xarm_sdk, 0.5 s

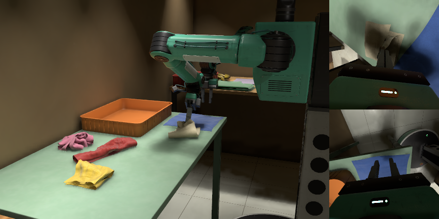R 428 -281 85, 0 1 -100, -100 1 0, 30. L 442 22 52, 1 54 -84, 18 -83 -53, 2. Base. Camera 19 1396 489, 35 -90 -26, -93 -36 -1
right.set_servo_cartesian([428.3, -280.7, 85.0, -180.0, 0.3, -90.6])
right.set_gripper_position(231)
left.set_servo_cartesian([442.1, 22.0, 52.3, -148.1, -5.6, 8.4])
left.set_gripper_position(14)
base.move(0.0, 0.0, 0.0)

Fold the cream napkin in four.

right.set_servo_cartesian([428.1, -289.5, 85.0, -180.0, 0.2, -90.6])
left.set_servo_cartesian([442.9, 11.8, 31.5, -142.5, -6.8, 7.8])
left.set_gripper_position(26)
